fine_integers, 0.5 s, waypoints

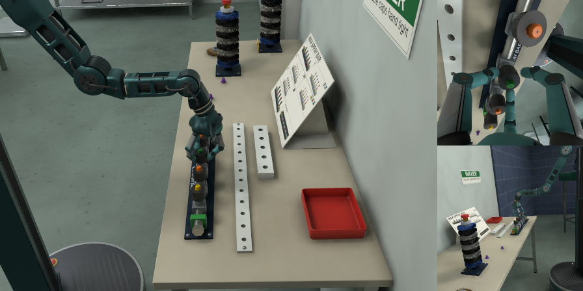R 493 -195 108, -18 12 -98, -80 56 21, 45, tips 0 -31 152, 26 15 152, -27 16 152. Base. Camera 143 -1209 895, 31 75 -58, 92 -40 -3
49259,-19467,10750,13956,-26841,-2834,4543,0,-3138,15247,2644,1527,15242,-2697,1557,15230,0,0,0

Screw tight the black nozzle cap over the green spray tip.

49088,-19482,10714,13496,-27115,-2868,3596,0,-2965,15173,2099,1243,15244,-2149,1272,15230,11,0,0
